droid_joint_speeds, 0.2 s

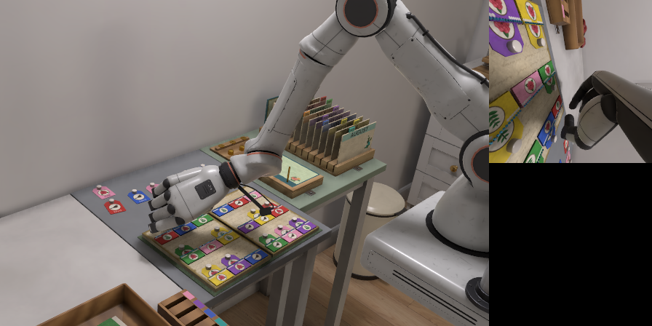R joints -19 48 113 -38 -55 -23, 629 330 42, 68 21 -70, -20 97 10, 5, tips 24 48 155, 25 85 157, 9 62 98, -14 58 89, -31 57 81. Torso joints 583. Base. Camera -253 1001 825, 60 -64 -48, -69 -72 9

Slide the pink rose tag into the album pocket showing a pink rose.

[0.14, 0.28, -0.71, -0.60, 0.23, 0.43, 0.97, 0.000, 0.005, 0.000, 0.000, 0.000, 0.000, 0.000, 0.000, 0.005, 0.004, -0.003, 0.010, 0.006, -0.003, 0.006, 0.000, 0.000, 0.000, 0.00]
